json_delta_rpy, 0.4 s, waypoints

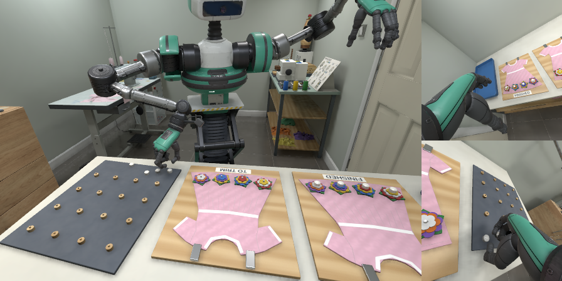R 410 -235 830, 1 -1 -100, 63 -78 1, 11, tips 17 29 106, 18 66 108, 6 43 74, -10 40 66, -21 39 59. L 446 396 1220, 0 0 -100, -100 0 0, 96, tips 15 12 123, 21 -106 124, 4 -106 125, -13 -107 122, -28 -104 102. Base. Camera 1083 -152 1264, -89 10 -45, 13 99 -3

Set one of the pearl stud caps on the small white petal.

{"right": {"position": {"x": 7.5, "y": -1.8, "z": -24.0}, "rotation": {"roll": -0.1, "pitch": 0.0, "yaw": 0.0}, "thumb": {"thumb_x": 0.0, "thumb_y": -0.1, "thumb_z": -0.1}, "index": {"index_x": 0.0, "index_y": 0.4, "index_z": 0.4}, "middle": {"middle_x": 0.0, "middle_y": 0.0, "middle_z": 0.1}, "little": {"little_x": 0.3, "little_y": 0.0, "little_z": 0.1}}, "left": {"position": {"x": -0.1, "y": -0.2, "z": 0.1}}}
